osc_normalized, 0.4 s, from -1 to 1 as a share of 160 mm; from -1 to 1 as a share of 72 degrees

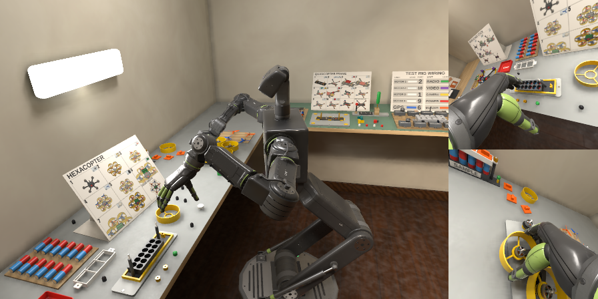R 416 -287 868, 7 2 -100, 69 -72 4, 95, tips 15 -8 124, 20 104 124, 3 100 125, -12 98 121, -27 97 106. L 400 400 1009, 0 -1 -100, -94 -35 0, 96, tips 15 12 123, 21 -106 124, 4 -106 125, -13 -107 122, -28 -104 102. Base. Camera 135 1319 1590, 10 -91 -39, -99 -7 -8

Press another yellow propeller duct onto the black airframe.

[-0.004, 0.002, -0.065, 0.000, 0.000, 0.000, -0.67, -0.009, 0.005, 0.000, 0.018, -0.005, 0.005, -0.006, 0.005, -0.001, 0.000, 0.000, 0.000, 0.000, 0.000, 0.000, -0.006, 0.002, 0.001, -0.001, -0.002, 0.000, -1.00, 0.000, 0.000, 0.000, 0.000, 0.000, 0.000, 0.000, 0.000, 0.000, 0.000, 0.000, 0.000, 0.000, 0.000, 0.000, 0.000, 0.000, 0.000]
